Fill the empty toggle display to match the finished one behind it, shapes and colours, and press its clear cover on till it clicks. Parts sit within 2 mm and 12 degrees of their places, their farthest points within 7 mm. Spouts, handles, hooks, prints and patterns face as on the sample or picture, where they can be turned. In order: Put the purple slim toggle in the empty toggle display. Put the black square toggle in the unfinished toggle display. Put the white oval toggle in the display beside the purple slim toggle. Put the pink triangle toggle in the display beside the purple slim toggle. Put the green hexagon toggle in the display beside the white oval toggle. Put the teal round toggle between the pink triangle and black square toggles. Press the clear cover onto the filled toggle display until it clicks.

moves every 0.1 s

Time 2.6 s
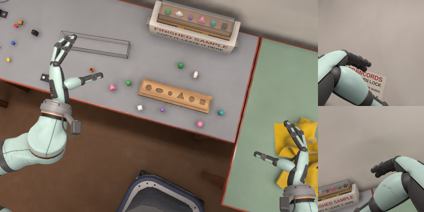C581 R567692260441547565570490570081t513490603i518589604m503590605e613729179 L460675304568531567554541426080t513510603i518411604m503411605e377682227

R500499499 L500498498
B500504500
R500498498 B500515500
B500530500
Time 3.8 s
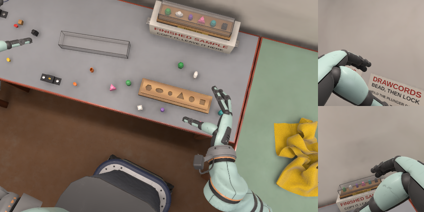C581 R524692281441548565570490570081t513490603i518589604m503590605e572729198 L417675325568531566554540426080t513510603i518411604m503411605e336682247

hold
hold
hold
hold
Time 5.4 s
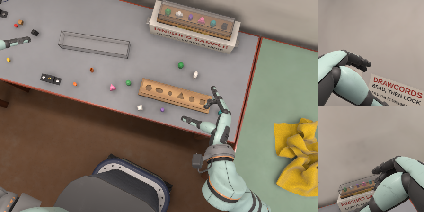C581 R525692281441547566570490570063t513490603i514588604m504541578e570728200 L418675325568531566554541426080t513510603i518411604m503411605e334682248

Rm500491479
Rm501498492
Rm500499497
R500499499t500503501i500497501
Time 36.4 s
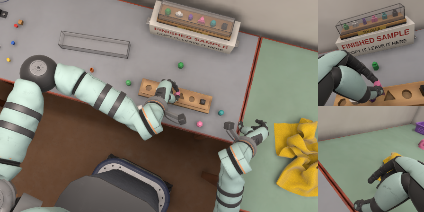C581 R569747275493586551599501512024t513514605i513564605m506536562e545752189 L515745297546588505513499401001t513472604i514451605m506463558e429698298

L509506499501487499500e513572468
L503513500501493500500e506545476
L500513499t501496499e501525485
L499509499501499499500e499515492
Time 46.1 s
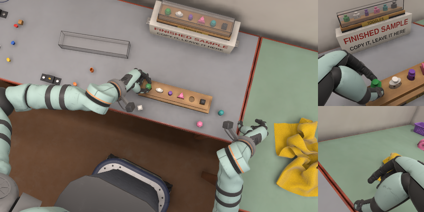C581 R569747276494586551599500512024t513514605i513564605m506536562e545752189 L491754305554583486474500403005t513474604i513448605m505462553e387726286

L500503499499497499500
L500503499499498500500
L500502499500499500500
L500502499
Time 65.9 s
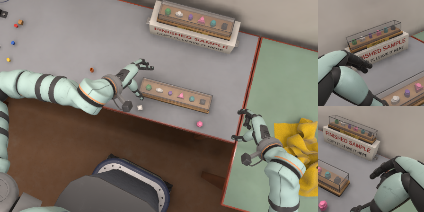C581 R557732273451586513526500597040t513503605i513575605m505537563e577728178 L488730303551585487474501404078t513506605i518415606m503416605e390712294

L464499506e461488492
L477499504e474489495
L488499501e488495497
hold
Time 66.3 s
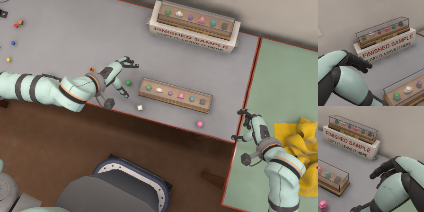C581 R557732273451586513526500597040t513503605i513575605m505537563e577728178 L479730304550585487474501404078t513506605i518415606m503416605e378708291

L499499500
hold
hold
hold
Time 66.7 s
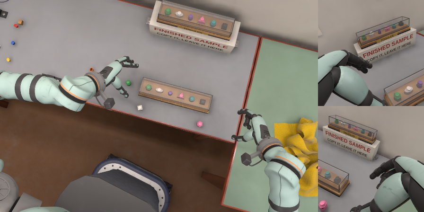C581 R557732273451586513526500597040t513503605i513575605m505537563e577728178 L479731304550585487474501404078t513506605i518415606m503416605e377708291

hold
L500499499
hold
L500499499
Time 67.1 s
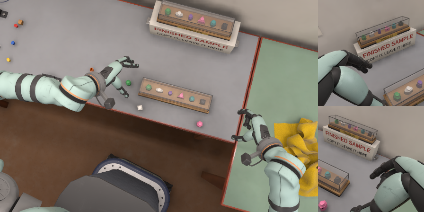C581 R557732273451586513526500597040t513503605i513575605m505537563e577728178 L480731304550585487474501404078t513506605i518415606m503416605e378708291

hold
hold
hold
hold
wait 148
done
